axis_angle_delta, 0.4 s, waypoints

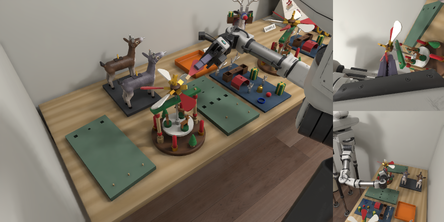R 674 58 234, -48 88 -9, 50 18 -85, 3. Base. Camera 43 370 679, 71 -22 -67, -33 -94 -4

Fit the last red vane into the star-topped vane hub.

position: 0.0 0.5 0.0; rotation: -0.59 0.56 -0.59 0.9; gripper: 0.0
base: 0.0 0.0 0.0
